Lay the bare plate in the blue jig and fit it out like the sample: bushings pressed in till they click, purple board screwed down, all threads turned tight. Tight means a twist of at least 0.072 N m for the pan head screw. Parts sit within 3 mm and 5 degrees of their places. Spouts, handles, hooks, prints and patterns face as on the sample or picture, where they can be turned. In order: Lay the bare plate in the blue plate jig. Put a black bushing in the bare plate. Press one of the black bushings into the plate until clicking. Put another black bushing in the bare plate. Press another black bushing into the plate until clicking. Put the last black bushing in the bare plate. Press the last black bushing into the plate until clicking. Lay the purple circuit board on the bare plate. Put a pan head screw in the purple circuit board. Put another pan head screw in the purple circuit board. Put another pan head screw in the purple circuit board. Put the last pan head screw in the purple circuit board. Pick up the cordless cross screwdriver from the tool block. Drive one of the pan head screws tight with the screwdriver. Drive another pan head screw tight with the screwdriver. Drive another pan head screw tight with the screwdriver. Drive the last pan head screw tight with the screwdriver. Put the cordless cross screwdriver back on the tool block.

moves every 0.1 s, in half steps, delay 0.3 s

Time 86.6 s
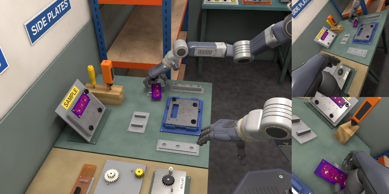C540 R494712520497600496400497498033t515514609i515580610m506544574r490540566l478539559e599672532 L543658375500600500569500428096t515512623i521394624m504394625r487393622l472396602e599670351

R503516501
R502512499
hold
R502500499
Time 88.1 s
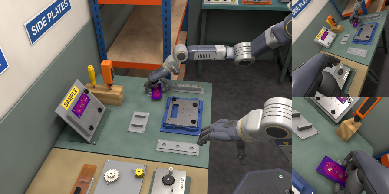C540 R494717520497600496400497498032t516515609i515579609m506544574r490540566l478539559e599674530 L543658375500600500569500428096t515512623i521394624m504394625r487393622l472396602e599670351

Rt500501499i500498499
Rt500502499m500500498r500500498l501500499
Ri500498499m500500497r500500497l501501498
Rm500500497
Rt500502500m500500497r500501498l500500498
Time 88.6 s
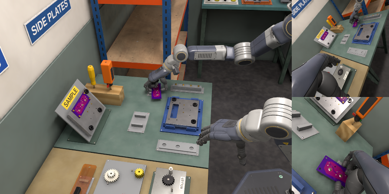C540 R494717519497600496400497498027t516518607i516575608m506544574r490540566l478539559e599674530 L543658375500600500569500428096t515512623i521394624m504394625r487393622l472396602e599670351

hold
hold
hold
hold
hold
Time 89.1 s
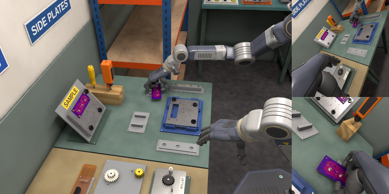C540 R494717519497600496400497498027t516518607i516576608m506544570r490541563l479539557e599674530 L543658375500600500569500428096t515512623i521394624m504394625r487393622l472396602e599670351

R502498499
R501492497
R501484497
R503470497502502499500
R507462491
R522470462500506500500e508506499
R539486432500510500500e519522487
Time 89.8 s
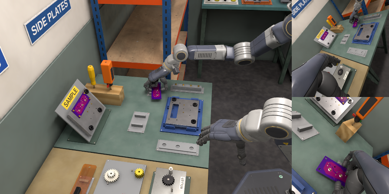C540 R494716519498600496400497498027t516518607i516576608m506544569r490541563l479539557e599673530 L542658375500600500569500428096t515512623i521394624m504394625r487393622l472396602e599670351

R548496414500514500500e522532473
R549498407500514500500e520532463
R550498403500514500500e515528460
R550500405500514500500e510524462
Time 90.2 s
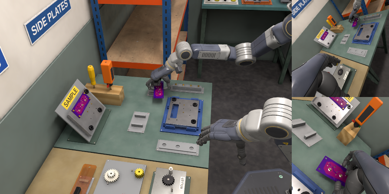C540 R499710511497600496400498503027t516518607i516576608m506544569r490541563l479539557e601675530 L543658375500600500569500428096t515512623i521394624m504394625r487393622l472396602e599670351

R546500417500512500500
R537500433500510500500
R524506459499506498500
R511514483
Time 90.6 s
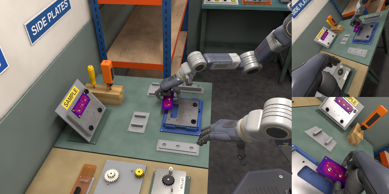C540 R509710490497600497401497514027t516518607i516576608m506544569r490541563l479539557e606682521 L543658375500600500569500428096t515512623i521394624m504394625r487393622l472396602e599670351

R503510497
hold
hold
hold
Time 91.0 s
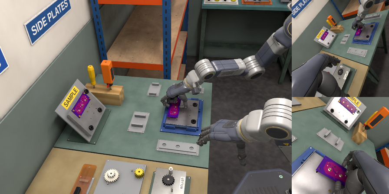C540 R515712480497600497402498519027t516518607i516576608m506544569r490541563l479539557e607685517 L543658375500600500569500428096t515512623i521394624m504394625r487393622l472396602e599670351

hold
hold
R501498502
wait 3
R503502501498500501500
R503506501494500502500
R503508503492500501500
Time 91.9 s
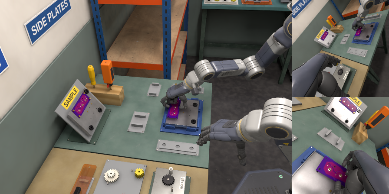C540 R515712480497600497402498519027t516518607i516576608m506544569r490541563l479539557e607685517 L543658375500600500569500428096t515512623i521394624m504394625r487393622l472396602e599670351

R503508503494500500500
R503510503496500501500
R503510501496500501500
R502510499
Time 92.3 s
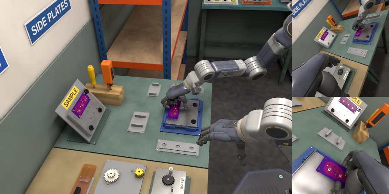C540 R515714481497600492402498519027t516518607i516576608m506544569r490541563l479539557e609686516 L543658375500600500569500428096t515512623i521394624m504394625r487393622l472396602e599670351

R503510501
hold
hold
Rr500500499
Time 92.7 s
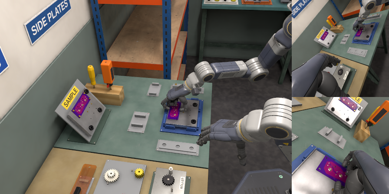C540 R515716481496599490402498519027t516518607i516576608m506544569r490541563l479539557e611687516 L543658375500600500569500428096t515512623i521394624m504394625r487393622l472396602e599670351

Rt500501500i500499500
Rt500499500i500501500r500500501
Rt499498501i500502500r500500501
Rt499496502i499504502
R502500499
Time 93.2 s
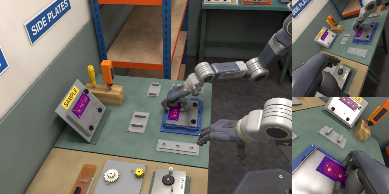C540 R515717481496599491402498519027t516518607i516576608m506544569r490541562l479539556e611687515 L543658375500600500569500428096t515512623i521394624m504394625r487393622l472396602e599670351

Rt499496502
hold
Rt500496502
R503500501t500496502
R503498501
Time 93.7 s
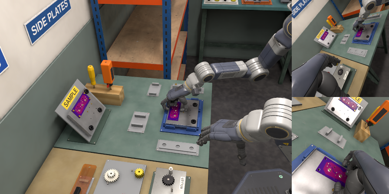C540 R515716481496599491402498519031t516516608i515580610m506544569r490541563l479539556e611687516 L543658375500600500569500428096t515512623i521394624m504394625r487393622l472396602e599670351

R504496499t500496502
R504494499
R502482499
R503472501t500501500m500500501l500500501
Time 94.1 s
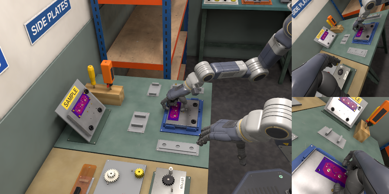C540 R515716481496599491402498519034t516513609i515580610m506544569r490541563l479539556e611687516 L542658375500600500569500428096t515512623i521394624m504394625r487393622l472396602e599670351

R502472499t500502499m500500503r500500502l500500502
R502478499m500500504e485490512
Rr500500502l500500502
Rm500500502
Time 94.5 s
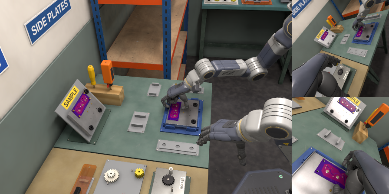C540 R515712481496599491402498519035t516512610i515580610m506544570r490541563l479539557e610686516 L543658375500600500569500428096t515512623i521394624m504394625r487393622l472396602e599670351

hold
hold
R503498509500498500500t501508497i501492498r500499501
R504498522500492500500t502512497i502488498
R504498539501486502500
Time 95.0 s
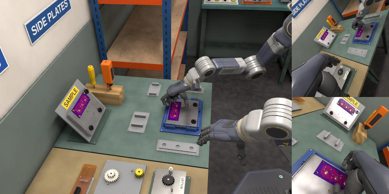C540 R515710481496599491402498519033t516514609i515580610m506544574r490541565l478539559e608685518 L543658375500600500569500428096t515512623i521394624m504394625r487393622l472396602e599670351

R506498557503480503500t501510499i501494499
R508500576505474502500i500495500
R509500588505468502500i500495500
R506498593505466502500t500498500i500499500e522484543
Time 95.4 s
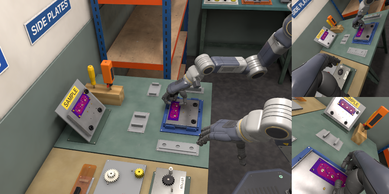C540 R515710485496600491401498513018t517524607i517569608m506544574r490540566l478539559e611685519 L542658375500600500569500428096t515512623i521394624m504394625r487393622l472396602e599670351

R507498595505466502500t499495499i500498499m500500499r500501499l501500499e517478547
R509498595506466504500t500499500i500498500m500500501r500501500l501500500e514476544
R510498590506468504500t500500499i500499500m500499500e509474542
R509498578505472502500t500501500m500500499r500500499l500500499
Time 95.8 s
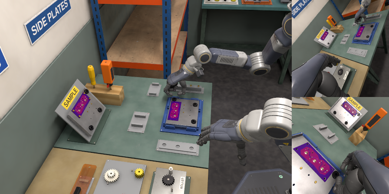C540 R517710504496600494401496490010t518529606i517565608m506544574r490540566l478539559e617684526 L543658375500600500569500428096t515512623i521394624m504394625r487393622l472396602e599670351

R508500563503476501500t500503500i500499500m500501500r500499500l500500501
R505506537503486501500t500501500m500501500r500500499l500500501
R501510515503494501500m500500499l500500499
R501508502t500502501m500500501r500500501l500500501
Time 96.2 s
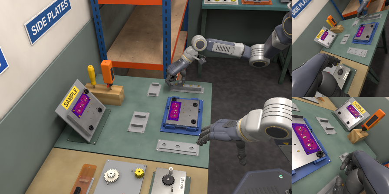C540 R518710523495600496406494467011t517528606i518564608m506543574r490541566l479539559e619679535 L543658375500600500569500428096t515512623i521394624m504394625r487393622l472396602e599670351

R502502499t500501500i500499499m500499500r499500500l500500499
Rm500500499r500500499
Rt500501500i500501500m500500501r500500501l501500500
Ri500500501r500500501l500500501
